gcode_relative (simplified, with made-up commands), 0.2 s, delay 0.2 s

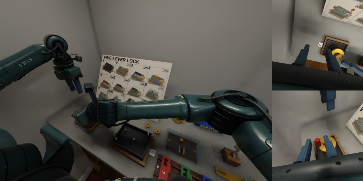R 269 363 107, 12 88 -46, 99 -14 -1, 32. L 335 469 144, 0 1 -100, 0 -100 -1, 44. Base. Head 24 34. Camera 110 36 400, 75 34 -57, 41 -91 0

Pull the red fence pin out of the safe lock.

T1 G91 G1 X0.9 Y0.9 Z-0.2 A-0.3 B0.1 C0.0 S32.4
